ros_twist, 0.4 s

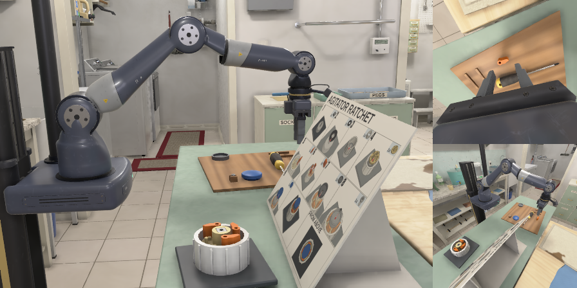R 688 65 973, -1 0 -100, -6 -100 0, 45. Base. Camera 377 -1206 1269, 5 97 -23, 100 -6 -3

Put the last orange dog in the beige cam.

twist: {linear: {x: 0.009, y: 0.012, z: -0.072}, angular: {x: 0.01, y: -0.01, z: 0.04}}
gripper: {position: 0.045}
cmd_vel: {linear: {x: 0.000, y: 0.000}, angular: {z: 0.000}}
